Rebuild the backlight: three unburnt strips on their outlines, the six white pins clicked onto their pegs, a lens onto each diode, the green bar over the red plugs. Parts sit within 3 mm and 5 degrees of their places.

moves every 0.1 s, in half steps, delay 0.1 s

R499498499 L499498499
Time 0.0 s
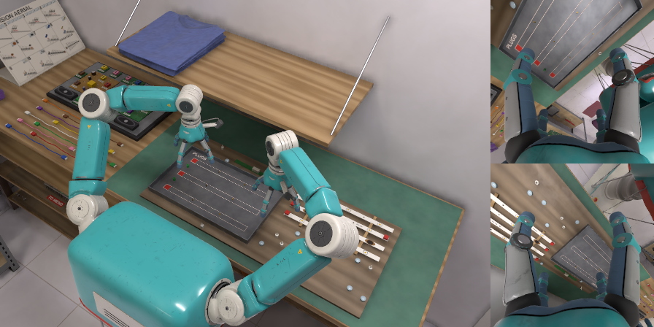C546 R533756460500600499416501554126t500427623i572500623m500572623r428500623e558708392 L468757510501600500584500446126t500573623i573500623m500427623r427500623e398718517

B501500506
B504500520
B507500539
R499496501 L497498500 B509501552
R498498504 B510503556
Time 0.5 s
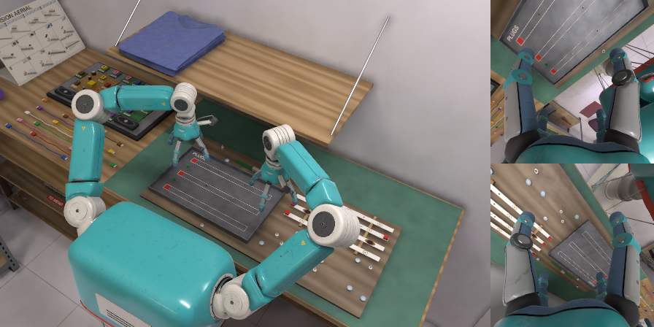C546 R530756470500600499411500545126t500427623i572500623m500572623r428500623e561708405 L460757513501600500589500454126t500573623i573500623m500427623r427500623e390718514

L499498501 B509504550
B507506533
B504508513
R503496494 L502496496
hold
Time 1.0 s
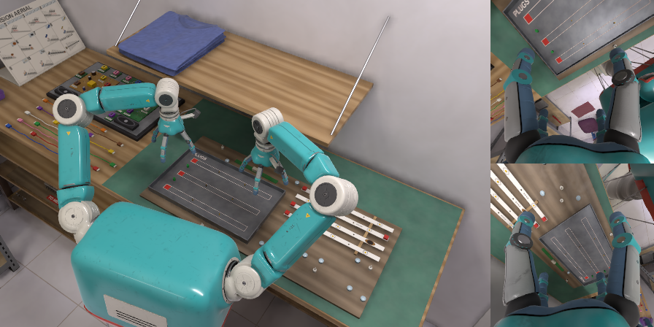C546 R525756482500600499406501535126t500427623i572500623m500572623r428500623e563708421 L451758517501600500593500465126t500573623i573500623m500427623r427500623e381718510

hold
hold
hold
L501498499
hold
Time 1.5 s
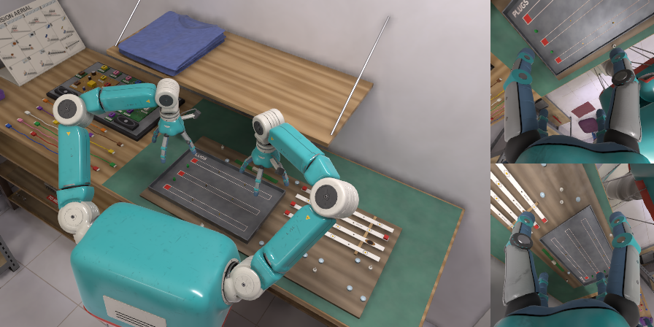C546 R525756481500600499406501535126t500427623i572500623m500572623r428500623e563708420 L451757517501600500593500464126t500573623i573500623m500427623r427500623e381718510

hold
R499498499
Rt500502500i498500500m500498500r502500500 Lt500497500i497500500m500503500r503500500 B500500500
Rt500511500i489500500m500489500r511500500 L496506498t500489500i489500500m500511500r511500500
Rt500512500i488500500m500488500r512500500 L492518497t500488500i488500500m500512500r512500500
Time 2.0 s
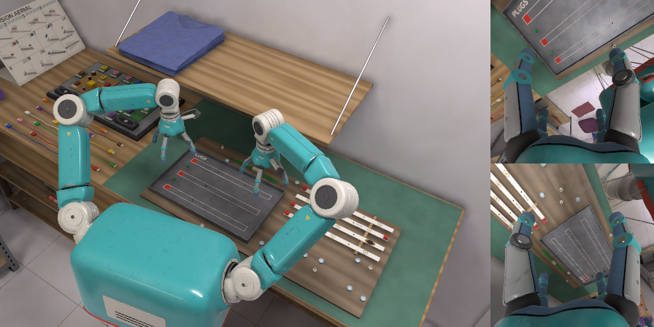C546 R525756480500600499406501535124t500431624i569500624m500569624r431500624e563708420 L451758516501600500593500464124t500569623i568500624m500432624r432500624e381719509

Rt500510499i489500499m500489499r511500499 L487536501t500490500i489500500m500511500r511500500
Rt500507499i490500499m500490499r510500499 L480550502t500493500i489500500m500511500r511500500
Rt500506500i489500500m500489500r511500500 L467564501t500494500i489500500m500511500r511500500
Rt500505500i488500500m500488500r512500500 L455572499t500495500i489500500m500511500r511500500
Rt500506500i488500500m500488500r512500500 L442574503t500495500i489500500m500511500r511500500
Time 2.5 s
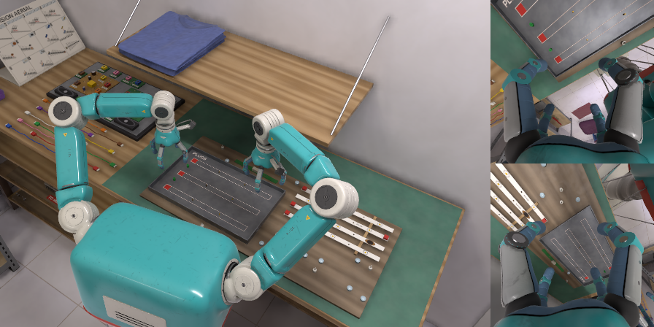C546 R525756481500600499406500535093t500445623i551500623m500551623r449500623e563708420 L444773517500600500593500464092t500555624i551500623m500449623r449500623e373725513

Rt500507500i488500500m500488500r512500500 L432568504t500493500i489500500m500511500r511500500e434528497
Rt500508500i488500500m500488500r512500500 L424558504t500492500i488500500m500512500r512500500
R500496497t500509500i488500500m500488500r512500500 L419548502t500491500i488500500m500512500r512500500
Rt500509500i488500500m500488500r512500500 L414542505t500491500i488500500m500512500r512500500
Rt500511500i493500500m500493500r507500500 L409534506t500491500i487500500m500513500r513500500
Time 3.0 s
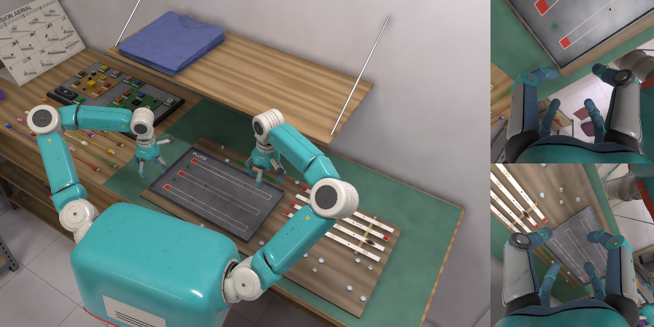C546 R525756481500600499406500535063t500457623i534500623m500534623r466500623e563708420 L424789518501600500593500464064t500543624i535500624m500466624r465500624e352733510

Rt500512500i495500500m500495500r505500500 L408526505t500488500i487500500m500513500r513500500
Rt500512500i496500500m500496500r504500500 L407520503t500487500i494500500m500506500r506500500
Rt500502500i494500499m500494499r506500499 L418512504t500487499i494500499m500506499r506500499
Rt500512496i478500492m500478492r522500492 L436506503499500501500t500493499i495500498m500505498r505500498
Rt500502500i498500500m500498500r502500500 L460502502t500488495i479500491m500521491r521500491
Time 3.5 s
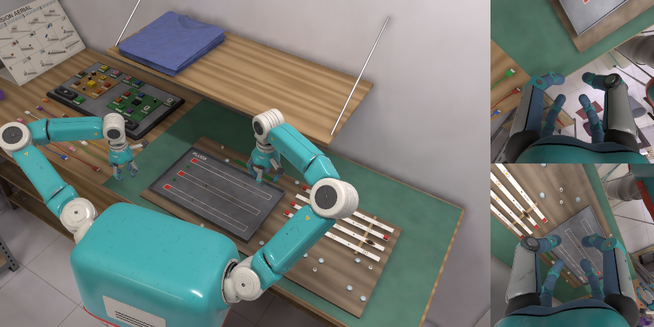C546 R525756481500600499406501535039t500470623i523500622m500523622r477500622e563708420 L402794520501600500593500464035t500526623i522500623m500478623r478500623e333740498

Rt500512496i488500495m500488495r512500495 L476500501t500495500i499500500m500501500r501500500
Rt500498502i510500503m500510503r490500503 L487498501
Lt500498500i499500500m500501500r501500500
Lt500500501i504500502m500496502r496500502
Lt500501501i503500501m500497501r497500501
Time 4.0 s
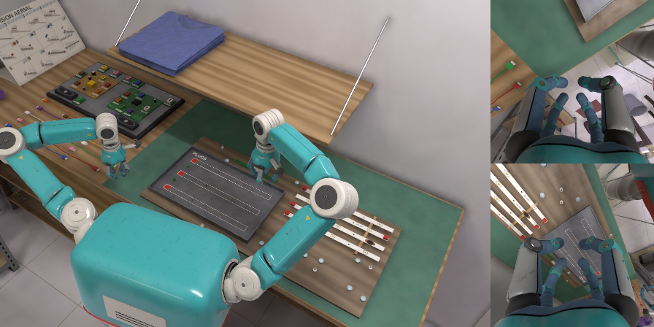C546 R525756481500600499406501535038t500473623i525500622m500525622r475500622e563708420 L398795520500600500594500465022t500520622i516500621m500484621r484500621e331741495

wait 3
R499496499 L500496497
hold
hold
R500496497
hold
hold
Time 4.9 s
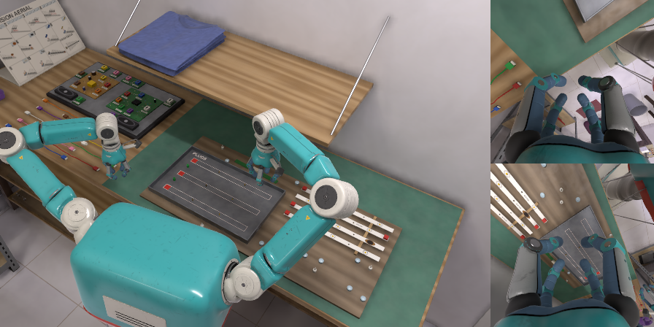C546 R525756481500600499406501535040t500473623i526500623m500526623r474500623e563708420 L399795520500600500593500465029t500521623i521500623m500479623r479500623e331741495

R500500500500498500500
R504506502500496500500
R508514503499494501500e514514509
R514520506497492503500e522524515
R517528509497488503500e526530516
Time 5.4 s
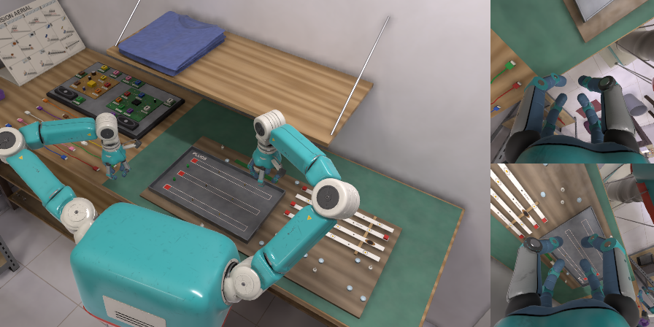C546 R527759482499600498405500531040t500473623i526500623m500526623r474500623e566711422 L399795520500600500594500465029t500521623i521500623m500479623r479500623e331741495

R521534510498486504500e529536516
R525538509498484504500e534542515
R531544509498482504500e538548514
R534548509500482506500e539552512
R537552509501482504500e541558508
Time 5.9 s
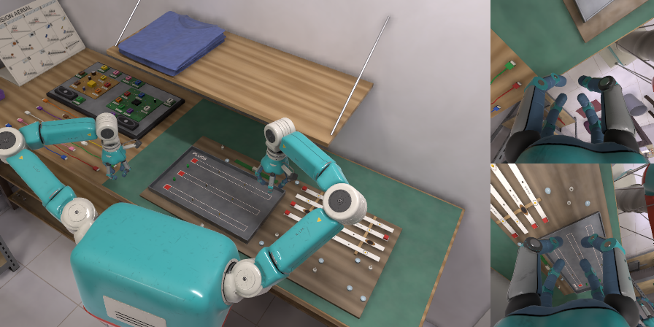C546 R534770485495600496401496516040t500473623i526500623m500526623r474500623e575723425 L399795520500600500594500465029t500521623i521500623m500479623r479500623e331741495

R541556505501482504500e541562502
R544558503501482504500e541564497
R547556500503484503500e538562491
R550556497504486502500e536562485
R551558493504488502500e533562480
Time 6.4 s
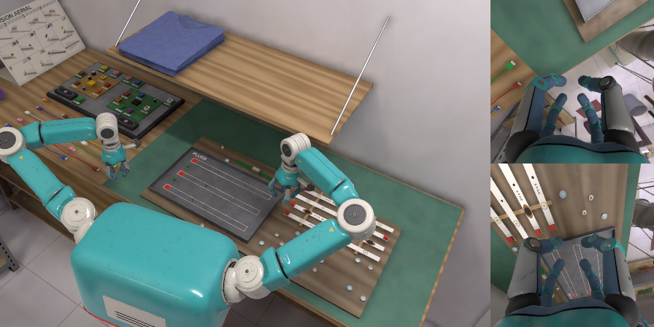C546 R546786486493600497400493500040t500473623i526500623m500526623r474500623e585739424 L399795520500600500594500465029t500521623i521500623m500479623r479500623e331741495

R553556489503488500500e530562477
R551552487503490497500e526554472
R548548484503490497500e521546472
R549542481503492494500e516538471
R546538481503494494500e515536469
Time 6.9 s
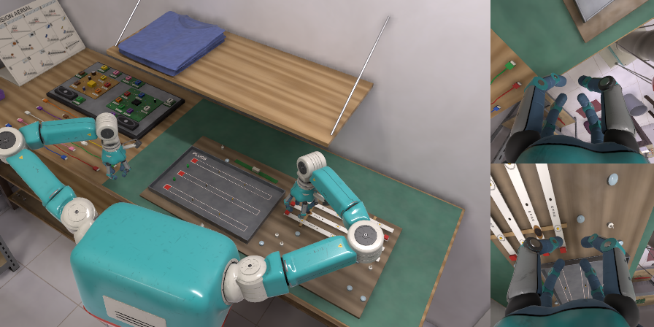C546 R560800483494600499401494491040t500473623i526500623m500526623r474500623e592753417 L399795520500600500594500465029t500521623i521500623m500479623r479500623e331741495

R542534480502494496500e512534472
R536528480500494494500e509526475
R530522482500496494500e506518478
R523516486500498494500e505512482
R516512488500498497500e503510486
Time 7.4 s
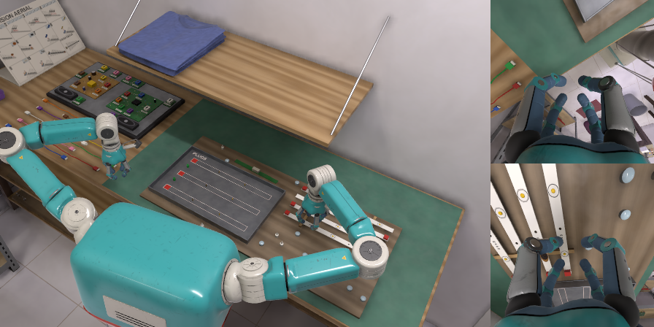C546 R568808479498600500401498487040t500473623i526500623m500526623r474500623e594759411 L399795520500600500594500465029t500521623i521500623m500479623r479500623e331741495

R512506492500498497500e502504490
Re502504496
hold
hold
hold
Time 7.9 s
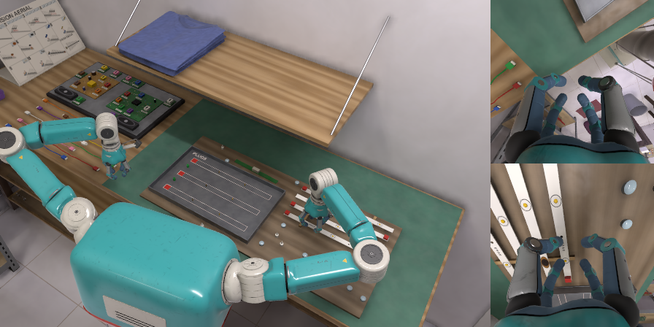C546 R571809477500600500401500486040t500473623i526500623m500526623r474500623e595760409 L399795520500600500594500465029t500521623i521500623m500479623r479500623e331741495

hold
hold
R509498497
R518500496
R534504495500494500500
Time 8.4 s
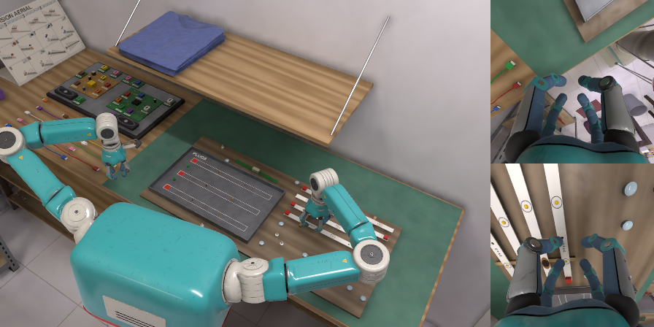C546 R572809477500600500401500485040t500473623i526500623m500526623r474500623e595760408 L399795520500600500594500465029t500521623i521500623m500479623r479500623e331741495

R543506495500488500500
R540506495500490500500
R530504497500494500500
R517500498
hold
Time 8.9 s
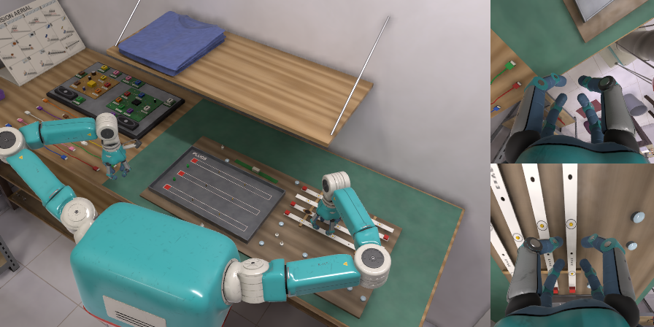C546 R581811477500600500402500479040t500473623i526500623m500526623r474500623e595760406 L399795520500600500594500465029t500521623i521500623m500479623r479500623e331741495

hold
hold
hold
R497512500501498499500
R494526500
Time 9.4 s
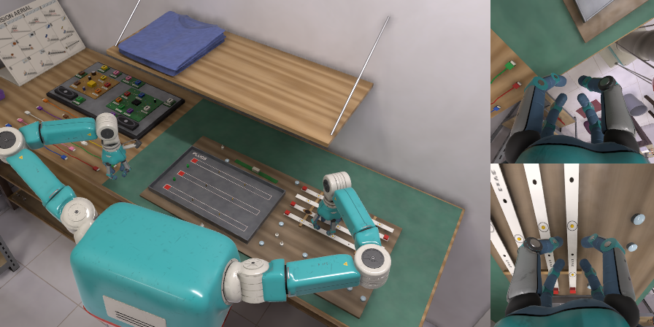C546 R581812477500600500402500478040t500473623i526500623m500526623r474500623e595761405 L398795520500600500594500465029t500521623i521500623m500479623r479500623e331741495

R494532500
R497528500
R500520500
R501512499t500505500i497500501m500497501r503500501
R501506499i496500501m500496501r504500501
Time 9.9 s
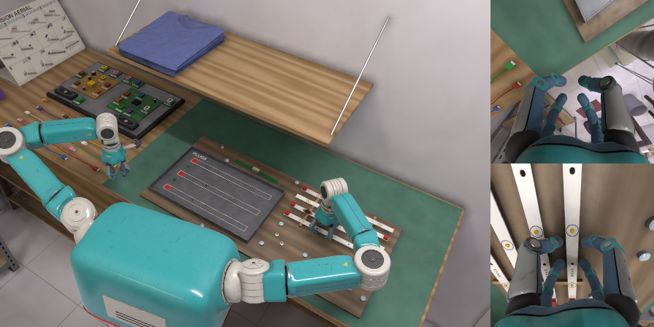C546 R580819477500600500403500478040t500473623i526500623m500527623r473500623e595763406 L399795520500600500594500465029t500521623i521500623m500479623r479500623e331741495

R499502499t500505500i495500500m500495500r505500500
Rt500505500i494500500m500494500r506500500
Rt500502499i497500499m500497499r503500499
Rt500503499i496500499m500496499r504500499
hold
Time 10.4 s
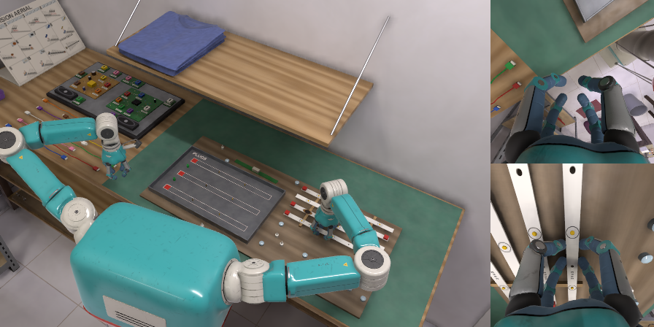C546 R580820477500600500402500478028t500479623i521500623m500521623r479500623e595763406 L399795520500600500594500465029t500521623i521500623m500479623r479500623e331741495

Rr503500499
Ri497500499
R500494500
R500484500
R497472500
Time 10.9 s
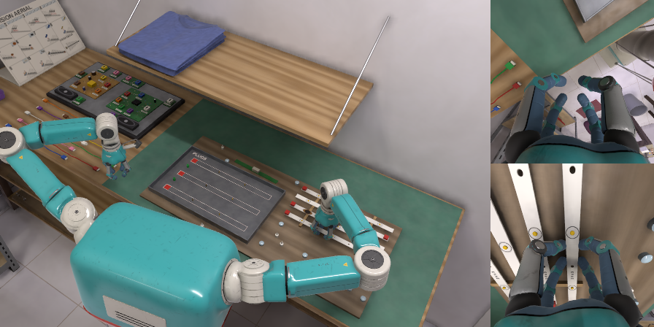C546 R580819477500600500402500478027t500480623i521500623m500521623r480500623e595763406 L399795520500600500594500465029t500521623i521500623m500479623r479500623e331741495

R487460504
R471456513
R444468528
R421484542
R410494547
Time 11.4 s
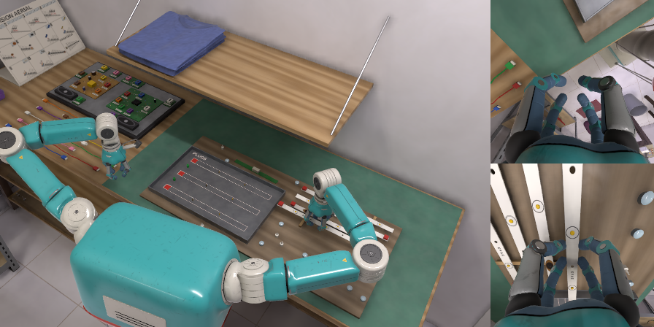C546 R570811483500600500402500478027t500480623i521500623m500521623r480500623e594763415 L399795520500600500594500465029t500521623i521500623m500479623r479500623e331741495

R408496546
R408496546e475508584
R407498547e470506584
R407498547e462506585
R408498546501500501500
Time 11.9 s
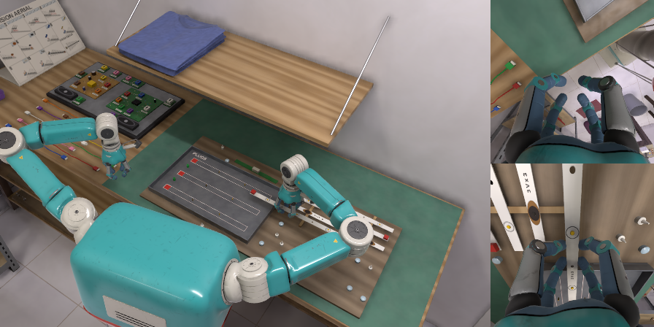C546 R545811495501600500403501478027t500480623i521500623m500521623r480500623e587766437 L399795520500600500594500465029t500521623i521500623m500479623r479500623e331741495

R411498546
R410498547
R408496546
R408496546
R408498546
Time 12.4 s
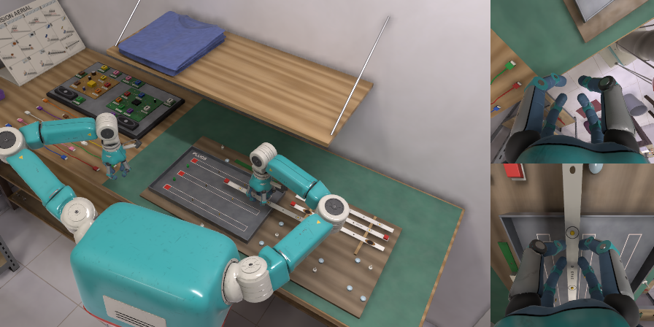C546 R521811508500600500402500478027t500480623i521500623m500521623r480500623e572767458 L399795520500600500594500465029t500521623i521500623m500479623r479500623e331741495

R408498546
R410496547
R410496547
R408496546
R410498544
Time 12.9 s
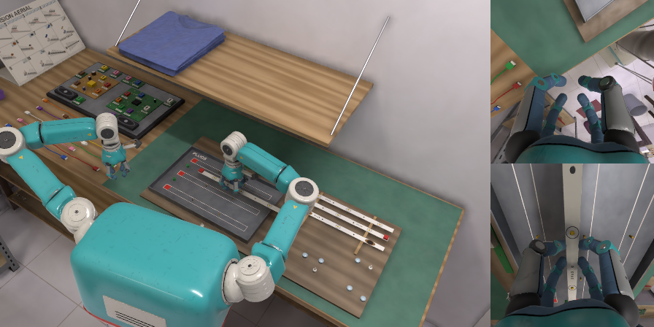C546 R496811521500600500402500478027t500480623i521500623m500521623r480500623e550766473 L399795520500600500594500465029t500521623i521500623m500479623r479500623e331741495

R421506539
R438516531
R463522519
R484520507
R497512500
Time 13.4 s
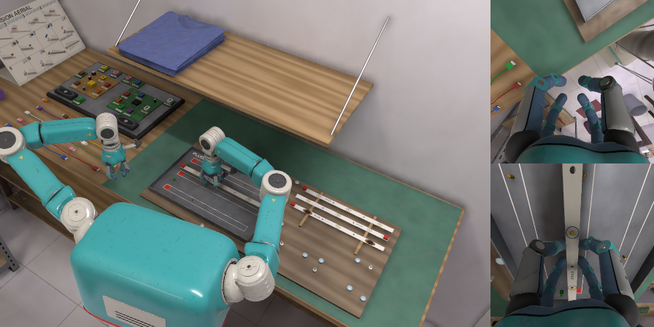C546 R482815528500600500403500478027t500480623i521500623m500521623r480500623e535767478 L398795520500600500594500465029t500521623i521500623m500479623r479500623e331741495

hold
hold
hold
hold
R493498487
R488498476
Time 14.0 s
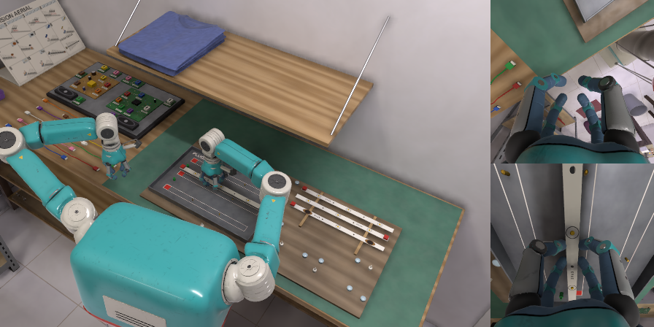C546 R482816527500600501402500478027t500480623i521500623m500521623r480500623e535768478 L399795520500600500594500465029t500521623i521500623m500479623r479500623e331741495

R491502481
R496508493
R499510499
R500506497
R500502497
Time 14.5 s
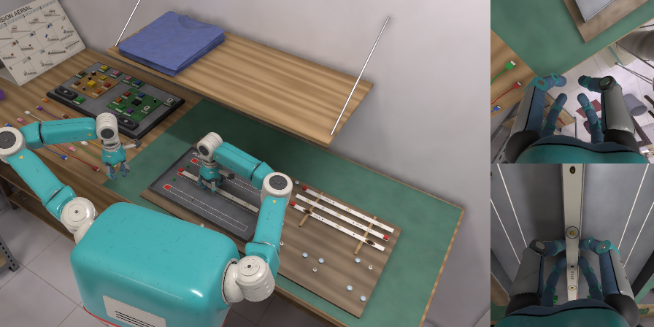C546 R481818525500600501403500478027t500480623i521500623m500521623r480500623e536769478 L399795520500600500594500465029t500521623i521500623m500479623r479500623e331741495

R499502499
R499502499
R499502499
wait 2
R501504499t500501500i499500500m500499500r501500500
Rt500500501i500500501m500500501r500500501
R501502499t500498500i502500500m500502500r498500500
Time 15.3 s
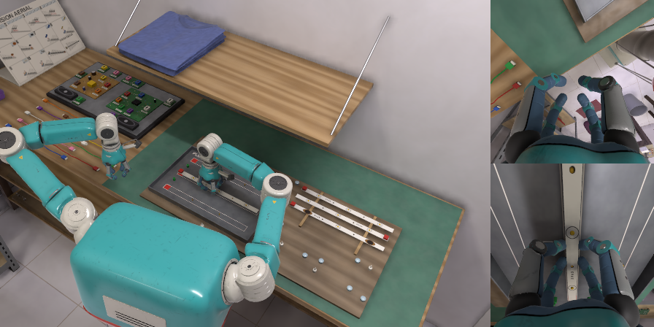C546 R481819525500600501402500478027t500480623i520500623m500520623r479500623e536770478 L398795520500600500594500465029t500521623i521500623m500479623r479500623e331741495

R501500499t500497500i503500500m500503500r497500500
R500488500t500495500i505500500m500505500r495500500
R503474497t500494500i506500500m500506500r494500500
R520460495
R544456491t500498500
R584470487
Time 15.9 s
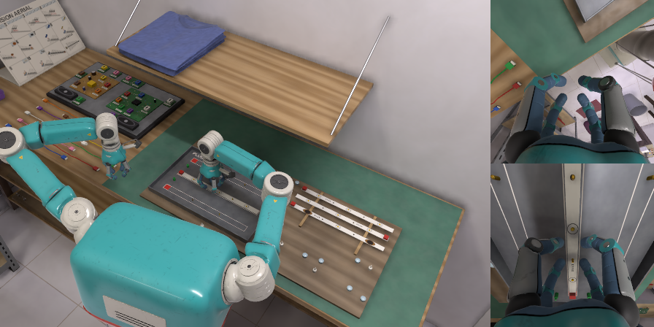C546 R484813525500600501402500478040t500473623i526500623m500526623r473500623e540766477 L398795520500600500594500465029t500521623i521500623m500479623r479500623e331741495

R617486480
R632496476
R635496477
R635496477
R634496478
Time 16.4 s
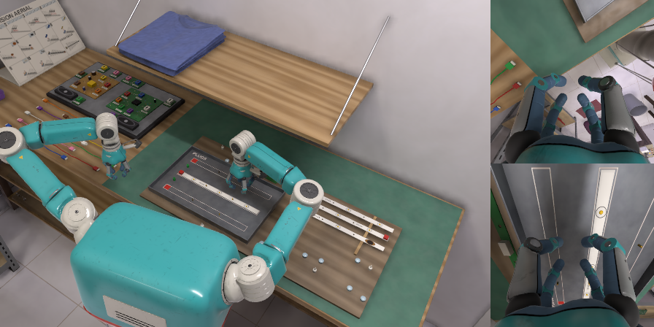C546 R516811520500600501402500478041t500473623i527500623m500527623r473500623e565766463 L398795520500600500594500465029t500521623i521500623m500479623r479500623e331741495

R634498478
R632498476
R634498475
R632498476
R634496478
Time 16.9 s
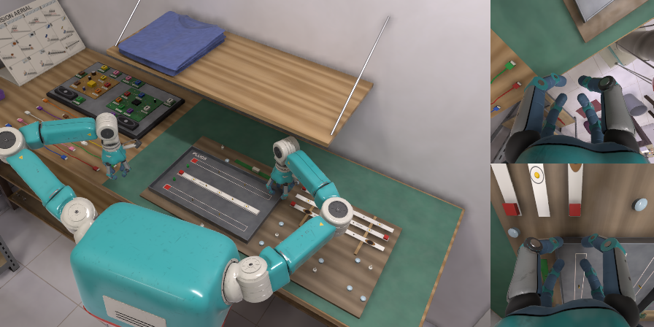C546 R552811514500600501402500478041t500473623i527500623m500527623r473500623e582766446 L399795520500600500594500465029t500521623i521500623m500479623r479500623e331741495

R634496478
R635498477499500499500
R629498476
R611498480
R587498484
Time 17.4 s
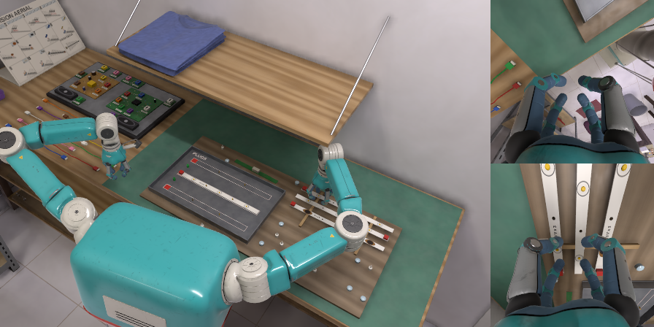C546 R587811508500600500402500478041t500473623i527500623m500527623r473500623e587766436 L399795520500600500594500465029t500521623i521500623m500479623r479500623e331741495

R561496489
R537496492
R516496496
hold
hold
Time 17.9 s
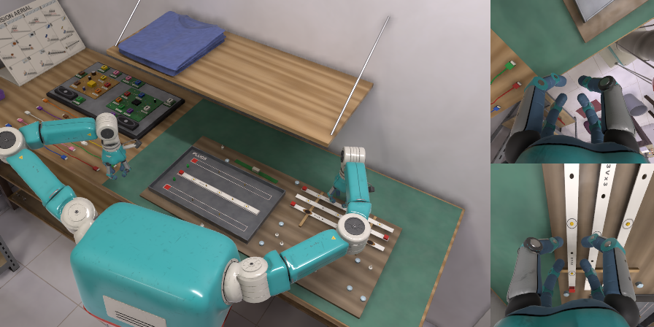C546 R599811507500600500403500478041t500473623i527500623m500527623r473500623e588765435 L399795520500600500594500465029t500521623i521500623m500479623r479500623e331741495

hold
hold
R500512500
R500528500
R501534499
R500528497
